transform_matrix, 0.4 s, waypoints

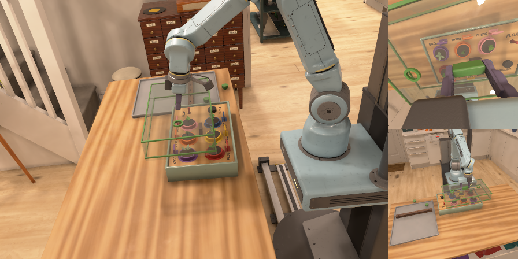R 530 -18 213, 18 0 -98, 0 -100 0, 49. Base. Camera 436 912 760, 5 -82 -57, -99 2 -11
matrix: 0.984 0.004 0.177 0.530 0.004 -1.000 0.002 -0.018 0.177 -0.001 -0.984 0.213; gripper: 0.049
base: 0.000 0.000 0.000

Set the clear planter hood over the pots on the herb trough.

matrix: 0.984 -0.029 0.176 0.475 -0.028 -1.000 -0.008 -0.060 0.176 0.003 -0.984 0.182; gripper: 0.038
